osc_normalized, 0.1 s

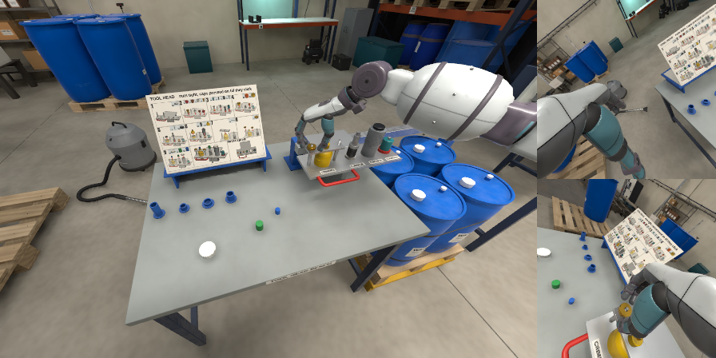R 744 -307 255, 0 1 -100, 69 72 1, 38, tips 21 29 153, 34 87 155, 10 88 155. L 635 544 433, 1 0 -100, -100 -1 -1, 119, tips 21 14 152, 30 -130 154, 6 -130 154. Base. Head -14 44. Camera 219 -20 646, 70 -18 -69, -24 -97 0

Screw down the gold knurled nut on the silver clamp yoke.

[0.000, 0.000, 0.000, 0.000, 0.000, 0.000, 0.46, 0.000, 0.016, 0.000, 0.000, -0.016, 0.000, 0.000, -0.015, 0.000, 0.000, 0.000, 0.000, 0.000, 0.000, 0.000, -1.00, 0.000, 0.000, 0.000, 0.000, 0.000, 0.000, 0.000, 0.000, 0.000, 0.000, 0.000, 0.000, 0.000, 0.000]
